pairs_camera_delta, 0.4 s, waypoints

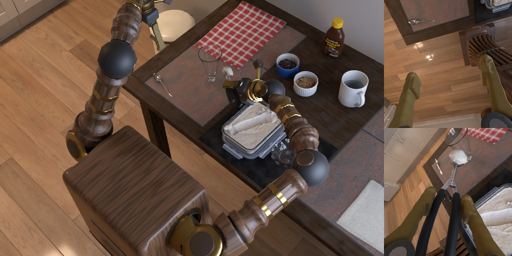R 137 -130 1672, -47 -13 88, 79 39 48, 42. L -135 -282 1601, 7 60 79, 70 53 -47, 100. Camera 2277, -9 -59 -80

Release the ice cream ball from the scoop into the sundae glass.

R: position x=-77 y=-109 z=+76 rotation rx=-8.9 ry=-7.4 rz=+29.4 grip=-4 | L: position x=+0 y=+0 z=+0
